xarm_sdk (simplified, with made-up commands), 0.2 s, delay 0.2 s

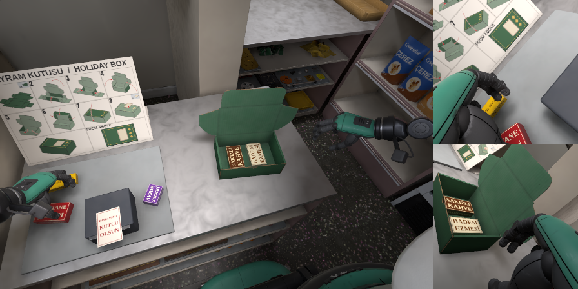R 428 -262 164, 21 20 -96, 71 64 29, 46, tips 15 17 124, 24 77 126, 6 77 125, -10 40 66, -21 39 60. L 477 508 104, 0 -2 -100, -95 30 -1, 73, tips 15 -3 124, 24 -90 125, 6 -91 125, -10 -40 66, -21 -40 59. Base. Camera 148 205 696, 54 -21 -81, -29 -95 5
right.set_servo_cartesian([428.3, -262.5, 163.6, 163.0, -0.3, 131.8])
right.set_gripper_position(404)
right.move_thumb(15.1, 16.5, 124.4)
right.move_index(23.5, 77.3, 125.8)
right.move_middle(6.2, 76.9, 125.4)
right.move_ring(-9.7, 39.9, 65.6)
right.move_little(-21.5, 38.9, 59.8)
left.set_servo_cartesian([477.4, 507.8, 104.2, -179.4, -1.1, -107.5])
left.set_gripper_position(647)
left.move_thumb(15.1, -2.5, 124.4)
left.move_index(24.2, -90.3, 125.5)
left.move_middle(6.5, -90.7, 124.8)
left.move_ring(-9.8, -40.3, 66.2)
left.move_little(-21.2, -39.6, 59.1)
base.move(0.0, 0.0, 0.0)

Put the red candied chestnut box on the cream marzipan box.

right.set_servo_cartesian([428.4, -262.7, 163.5, 163.0, -0.3, 131.8])
right.move_thumb(15.2, 16.4, 124.4)
right.move_index(23.4, 76.8, 125.9)
right.move_middle(6.3, 76.8, 125.4)
right.move_ring(-9.7, 40.7, 64.9)
right.move_little(-21.3, 38.9, 59.8)
left.set_servo_cartesian([476.4, 540.6, 65.1, -179.6, -0.5, -103.1])
left.set_gripper_position(648)
left.move_thumb(15.2, -2.3, 124.3)
left.move_index(24.2, -90.5, 125.5)
left.move_middle(6.5, -90.6, 124.8)
left.move_ring(-9.9, -40.7, 65.3)
left.move_little(-21.7, -39.6, 58.6)
